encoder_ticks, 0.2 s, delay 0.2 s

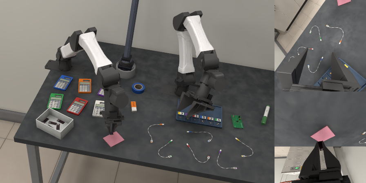R joints 43 46 58 53 97 17, 445 47 46, 37 17 -91, -41 91 1, 13. L joints -33 -26 138 45 62 91, 321 326 120, 55 -21 -81, -77 -51 -39, 75. Camera 1523 299 1245, -74 -11 -66, -22 97 9
2536,2569,2711,2652,3151,2247,13,1676,1748,3621,2556,2751,3083,75

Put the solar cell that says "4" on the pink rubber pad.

2538,2673,2552,2787,3134,2261,3,1676,1748,3621,2556,2751,3083,75
